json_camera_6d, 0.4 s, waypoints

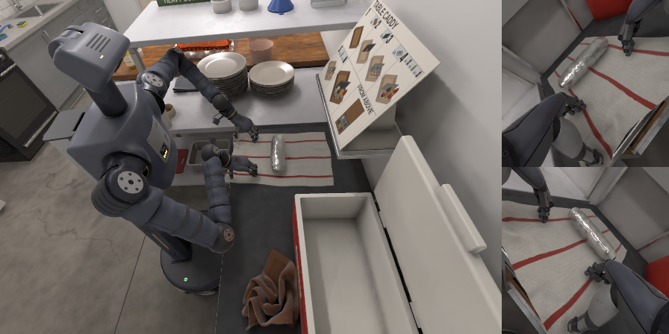R -38 29 1048, 10 61 78, 96 -28 9, 88, tips 15 -4 124, 21 98 125, 4 98 125, -13 98 122, -27 96 107. L -29 -146 1185, 10 62 78, -94 -20 28, 88, tips 15 5 124, 21 -98 126, 4 -98 125, -13 -99 121, -28 -99 105. Base. Camera 848, -9 -62 -78
{"right": {"position": [-0.038, 0.029, 1.048], "rotation": [-0.270, -0.741, 0.615, 0.957, -0.276, 0.089], "gripper": 0.088, "thumb": [0.015, -0.004, 0.124], "index": [0.021, 0.098, 0.125], "middle": [0.004, 0.098, 0.125], "ring": [-0.013, 0.098, 0.122], "little": [-0.027, 0.096, 0.107]}, "left": {"position": [-0.029, -0.146, 1.185], "rotation": [-0.332, 0.760, -0.558, -0.938, -0.201, 0.283], "gripper": 0.088, "thumb": [0.015, 0.005, 0.124], "index": [0.021, -0.098, 0.126], "middle": [0.004, -0.098, 0.125], "ring": [-0.013, -0.099, 0.121], "little": [-0.028, -0.099, 0.105]}, "base": [0.000, 0.000, 0.000]}

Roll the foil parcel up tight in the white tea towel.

{"right": {"position": [-0.037, 0.030, 1.049], "rotation": [-0.272, -0.740, 0.615, 0.957, -0.276, 0.090], "gripper": 0.061, "thumb": [0.016, 0.017, 0.124], "index": [0.021, 0.084, 0.125], "middle": [0.004, 0.088, 0.125], "ring": [-0.013, 0.085, 0.122], "little": [-0.027, 0.088, 0.109]}, "left": {"position": [-0.029, -0.146, 1.187], "rotation": [-0.332, 0.760, -0.559, -0.938, -0.200, 0.285], "gripper": 0.068, "thumb": [0.016, -0.010, 0.125], "index": [0.021, -0.086, 0.126], "middle": [0.004, -0.090, 0.125], "ring": [-0.013, -0.087, 0.121], "little": [-0.028, -0.089, 0.109]}, "base": [0.000, 0.000, 0.000]}
